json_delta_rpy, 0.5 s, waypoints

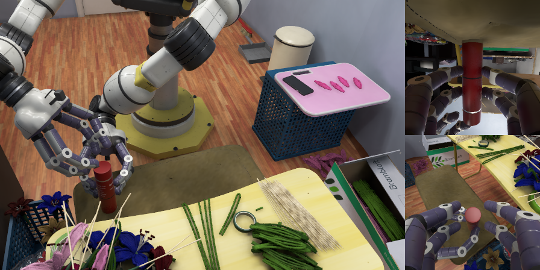R 828 83 580, 0 71 -71, 100 3 3, 55, tips 30 -39 235, 29 41 235, -29 44 235, -29 -44 235. L 819 99 431, 88 44 -17, -45 89 -2, 40, tips 29 32 234, 29 -33 234, -29 -36 234, -29 35 234. Camera 1397 507 1292, -72 -14 -68, -25 97 7

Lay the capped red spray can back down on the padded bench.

{"right": {"position": {"x": -0.1, "y": -69.6, "z": 50.1}, "rotation": {"roll": -0.1, "pitch": 0.1, "yaw": 0.1}, "grip": 0.50, "thumb": {"thumb_x": 0.0, "thumb_y": -23.0, "thumb_z": 0.0}, "index": {"index_x": 0.0, "index_y": 22.3, "index_z": -0.2}, "middle": {"middle_x": 0.0, "middle_y": 18.9, "middle_z": -0.1}, "ring": {"ring_x": 0.0, "ring_y": -18.9, "ring_z": -0.1}}, "left": {"position": {"x": -14.6, "y": 26.9, "z": 24.6}, "rotation": {"roll": -8.9, "pitch": 6.4, "yaw": 0.3}, "grip": 0.13, "thumb": {"thumb_x": 0.1, "thumb_y": -23.9, "thumb_z": -9.0}, "index": {"index_x": 0.0, "index_y": 32.7, "index_z": -12.7}, "middle": {"middle_x": 0.0, "middle_y": 34.8, "middle_z": -12.1}, "ring": {"ring_x": 0.0, "ring_y": -33.2, "ring_z": -12.1}}}
